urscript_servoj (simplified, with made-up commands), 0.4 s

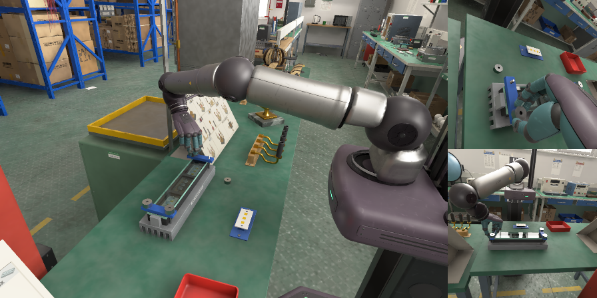R joints 1 82 -55 41 -122 -111 0, 586 -149 913, 1 0 -100, -81 59 -1, 17, tips 14 30 124, 24 62 125, 6 63 125, -10 42 57, -22 41 51. Torso joints 751. Base. Camera 258 587 1376, 24 -84 -49, -95 -30 4
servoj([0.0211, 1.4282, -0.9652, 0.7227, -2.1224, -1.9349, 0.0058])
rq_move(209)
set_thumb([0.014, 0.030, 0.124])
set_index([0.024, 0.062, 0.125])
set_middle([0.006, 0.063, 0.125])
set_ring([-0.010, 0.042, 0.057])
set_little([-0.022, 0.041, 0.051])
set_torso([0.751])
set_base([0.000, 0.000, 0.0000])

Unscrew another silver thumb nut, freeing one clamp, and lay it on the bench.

servoj([-0.2474, 1.4279, -1.0902, 0.8950, -2.4980, -1.6991, -0.8924])
rq_move(249)
set_thumb([0.014, 0.046, 0.119])
set_index([0.022, 0.054, 0.123])
set_middle([0.006, 0.056, 0.122])
set_ring([-0.011, 0.042, 0.057])
set_little([-0.021, 0.041, 0.052])
set_base([0.000, 0.000, -0.0001])
